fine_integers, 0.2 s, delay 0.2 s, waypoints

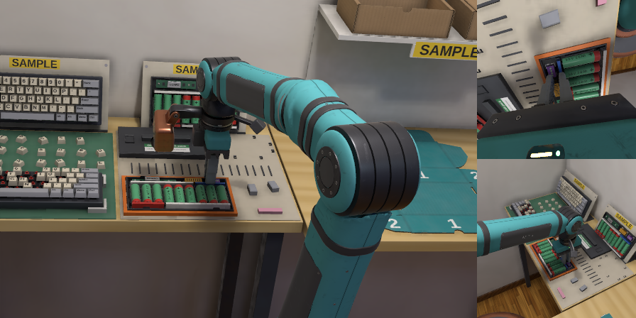R 481 -63 32, 0 0 -100, -94 35 0, 12. Camera -721 670 917, 72 -48 -51, -49 -86 12
48144,-6293,3244,17906,-25804,-74,1168

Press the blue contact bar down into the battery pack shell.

48602,-6283,4014,17894,-25800,24,1172
